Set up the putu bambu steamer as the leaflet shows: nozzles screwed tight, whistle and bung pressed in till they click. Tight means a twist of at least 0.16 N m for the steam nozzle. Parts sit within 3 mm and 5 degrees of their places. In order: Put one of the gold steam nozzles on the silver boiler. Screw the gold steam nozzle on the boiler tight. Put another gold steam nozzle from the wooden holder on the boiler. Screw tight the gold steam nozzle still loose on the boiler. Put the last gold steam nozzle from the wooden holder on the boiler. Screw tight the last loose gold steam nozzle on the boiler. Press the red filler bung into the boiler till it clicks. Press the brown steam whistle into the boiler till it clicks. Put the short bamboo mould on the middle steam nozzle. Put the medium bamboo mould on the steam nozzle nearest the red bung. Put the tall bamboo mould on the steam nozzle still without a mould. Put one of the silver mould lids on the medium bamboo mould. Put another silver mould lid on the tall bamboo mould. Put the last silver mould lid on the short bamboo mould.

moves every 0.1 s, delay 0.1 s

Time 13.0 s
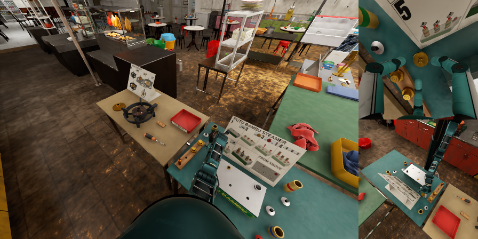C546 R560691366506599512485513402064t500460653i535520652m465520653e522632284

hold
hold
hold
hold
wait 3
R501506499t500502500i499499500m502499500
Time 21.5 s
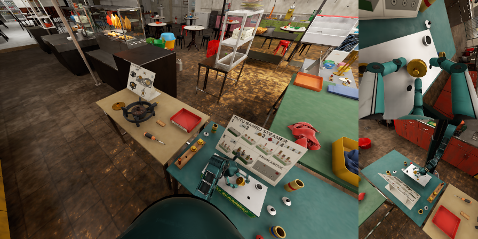C546 R582678302566566464486463408058t500462652i532518652m468519652e506648252

R494485504
R495481503
R497482502
R499485501
R500491500
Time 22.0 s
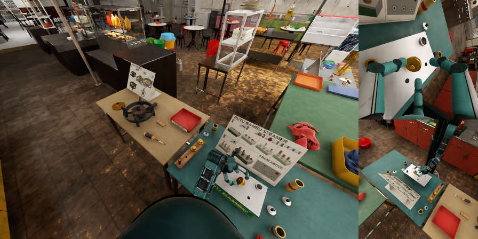C546 R579670303566566464486463408058t500462653i532518652m468519652e507647254

R500497500
hold
hold
R501497499506499504500t500494500i505503500m495503500
R503495497514498509500t500493500i506504500m494504500
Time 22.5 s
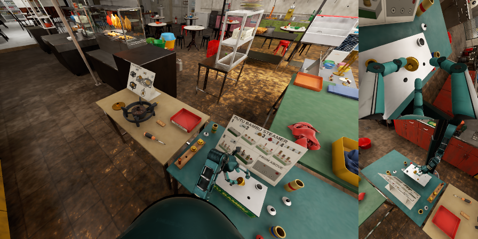C546 R579668303566566464487464408058t500462653i532519652m468519652e507647255

R504495495520498514500
R504496495524497517500
R504498496525497518500
R504500496525497519500
R503502497522498518500
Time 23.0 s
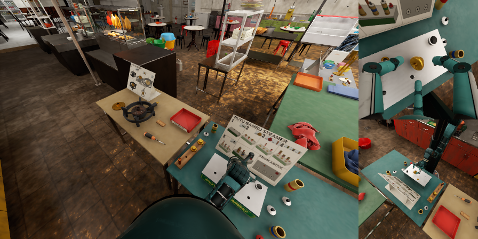C546 R580666302544590499496501400071t500456652i538522652m462522652e509648250

R502503498519498515500
R501502500511499509500
hold
hold
hold
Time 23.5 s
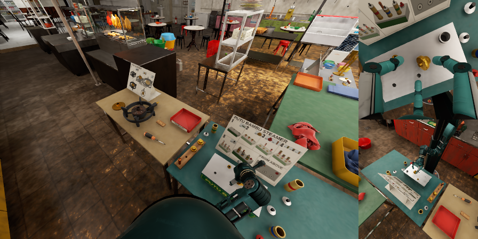C546 R580667302527594520496522403071t500456652i538522652m462522652e512648246

hold
hold
R500504500
R500509500
R499512500
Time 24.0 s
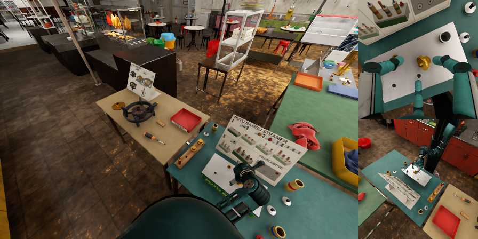C546 R580668302527594520496522402071t500456652i538522652m462522652e512648246

R500511501
R500511501
R500511500
R499511500
R498510501
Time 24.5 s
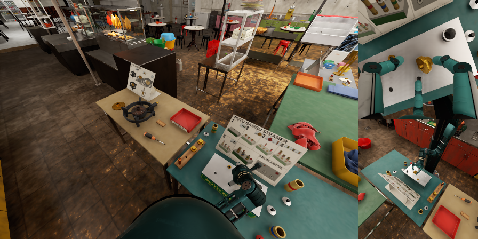C546 R580675302527594520496522402071t500456652i538522652m462522652e510648245

R495506503
R493501505
R491497506
R491496506
R491496505
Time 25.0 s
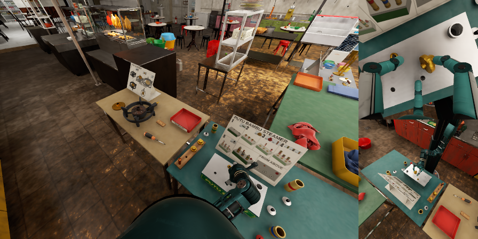C546 R577676305528594520496522402072t500456652i539523652m462522652e507648244

R490497506
R490497506
R491498506
R491499507i497498500
R490498507
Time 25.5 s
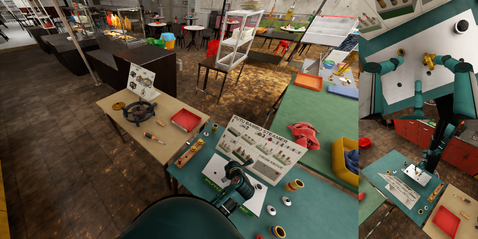C546 R572674308528594520496522402073t500456652i540523652m462522652e506649244

R490499506
R491498506i497498500
R494495504
R497492502
R500489501i499499500
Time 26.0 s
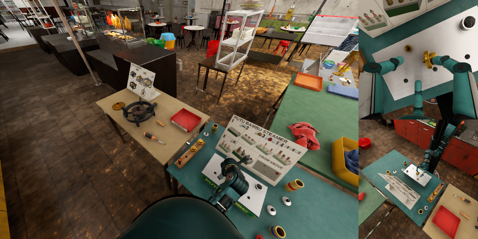C546 R568672310528594520496522402071t500456652i537522652m462522652e504649244

R501488500i501501500
R501488500
R500489500
R500489500
R500490500
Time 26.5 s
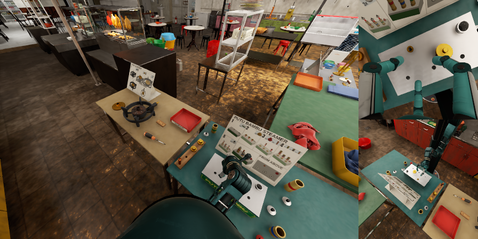C546 R568666310527594520496522402071t500456652i538522652m462522652e506648246

R500494500
R500497500
hold
hold
hold
R509502492499501501500t500501500i499500500m501500500
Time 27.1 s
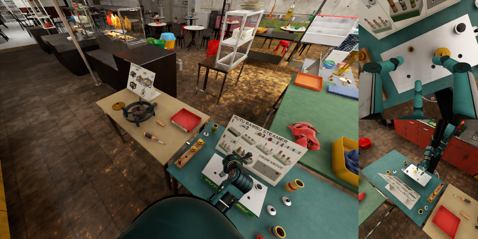C546 R568664310527594520496522402071t500456652i538522652m462522652e508648247

R519504485497503503500t500505499i494496499m506497499
R527506479494501508500t500502500i498499500m502499500
R531508477491497512500t500504500i496498500m504498500
R528510479492497511500t500509499i489494498m511494498
R520511484494498508500t500502500i497498500m503498500
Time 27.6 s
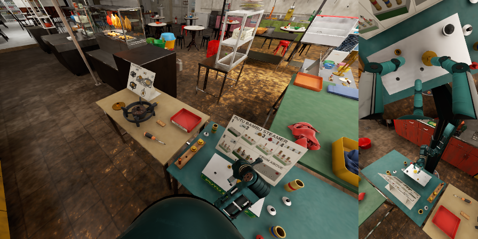C546 R578666302517598512494513401065t500459652i535520652m465520652e518646250

R509507491t500498501i503501501m498501501
R502502497499500501500t500495501
hold
Ri502501500
hold
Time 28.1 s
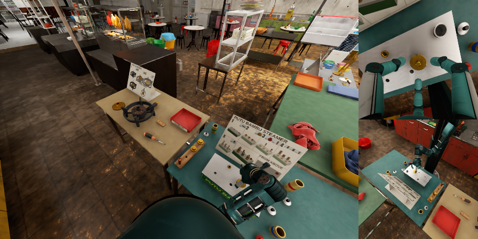C546 R583670297510599507495508400063t500460653i534520653m466520653e524644251

hold
hold
hold
R500509500t500502500i498499500m502499500
R501519501t500506498i493496498m507496498
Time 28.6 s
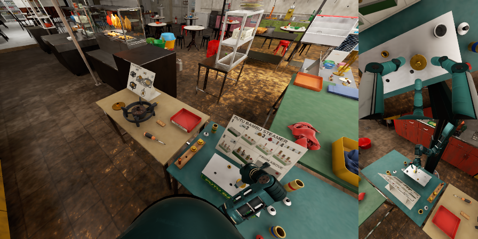C546 R583670298510599507495508400064t500459653i535520653m466520653e524644251

R500523501t500503500i498499500m502499500
R500521500t500504499i495497499m505497499
R500513499t500500501i501501501m498501501
R500504500
hold
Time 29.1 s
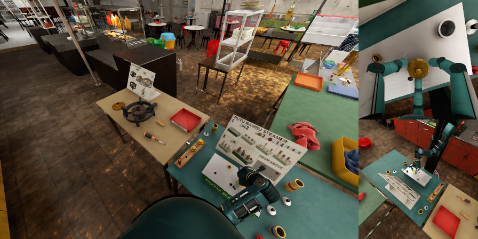C546 R583679298510599507495508400054t500464652i531518652m470517652e521645250

hold
Rt500503500i497498500m503498500
Rt500505500i495497500m505497500
Rt500505500
Rt500505500i495497500m505497500
Rt500502499i498499499m502499499
Rt500506498i492495497m508495497
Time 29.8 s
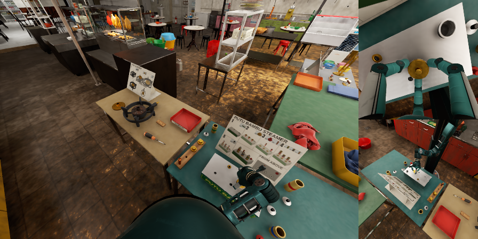C546 R583679298510599507495508400045t500469652i527515653m473516653e520645250

Rt500512496i485491494m515491494
Rt500515494i481489491m519489491
hold
Ri482490492
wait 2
R500497500498500498500
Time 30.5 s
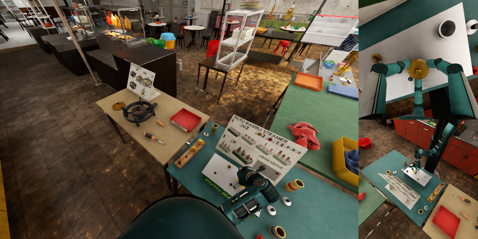C546 R583679298510599507495508400042t500471652i525514652m474515652e520645249

R499495501496500495500
R498494502493500491500
R498495503490501488500
R498496504489501486500
R498497504489500486500
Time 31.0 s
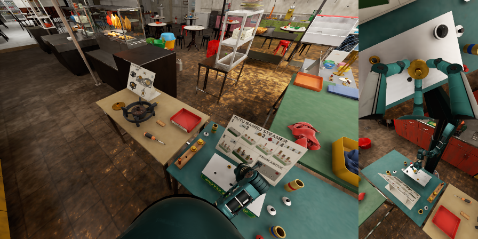C546 R583677298524597495494496400042t500471652i525514652m474515652e517646251

R499499504489500486500
R499500503488501486500
R499500503488501485500
R498500504489500485500
R498502504489500486500
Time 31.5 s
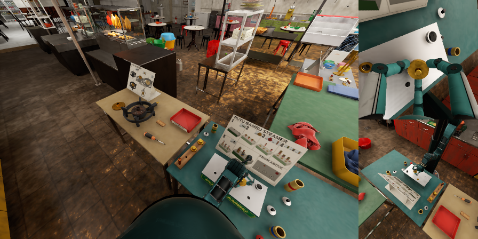C546 R583677300549584475490477403042t500471652i525514652m474515652e511647252

R498504503488500486500
R499505503489500487500
R499505503491500489500
R499504502495500493500
R499504501497500496500
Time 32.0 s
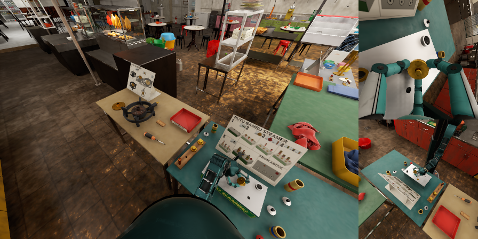C546 R583678301566564461483462409042t500471652i525514652m474515652e507647253

hold
R500501500
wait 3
Rt500507498i491495497m509494497
Rt500501500i499500500m501500500
Rt500499500i501500500m499500500
Rt500498500i501501500m499501500
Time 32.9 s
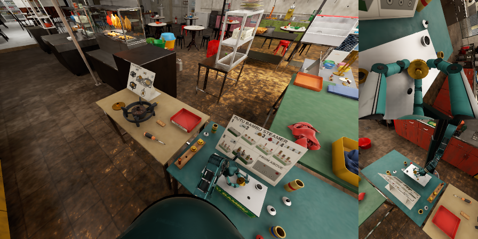C546 R583679301567562460482461410044t500470652i526515652m473515652e507647253

Ri502501500m499501500
Rt500498500i502501500m498501500
Rt500495500i505503500m496502500
hold
hold
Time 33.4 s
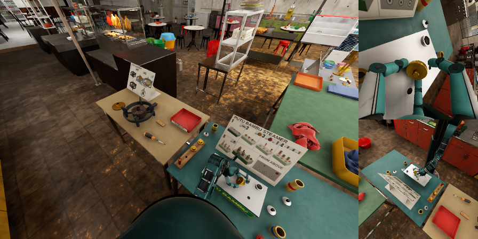C546 R583679301567562460482461410053t500465652i530517652m470517652e507647253

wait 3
R500499500
R499499500m499500500
R497497501
R495495503
R493493504
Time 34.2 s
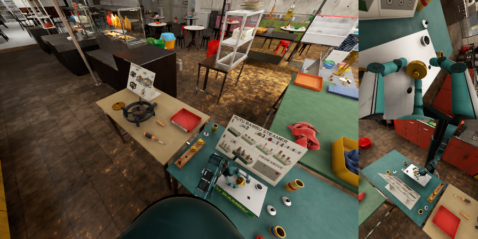C546 R583679301567562460482461410057t500463652i532518652m468519652e507647253

R492491505
R493488504
R495484504
R497483502
R500486500
